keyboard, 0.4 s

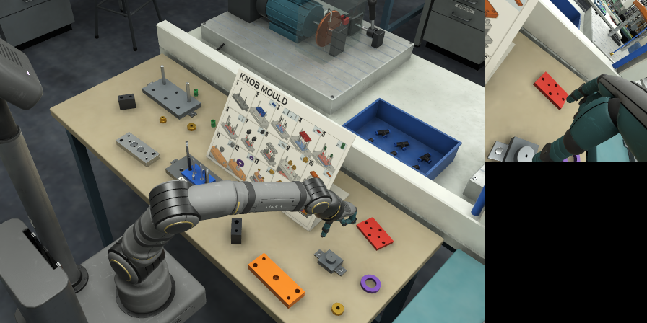R 246 1030 783, 0 100 0, 89 0 45, 53, tips 13 -6 105, 13 83 105, 5 37 63. Base. Camera 1151, 0 71 70, 100 0 0

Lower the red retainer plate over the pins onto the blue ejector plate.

> d77 f40 w41 x1
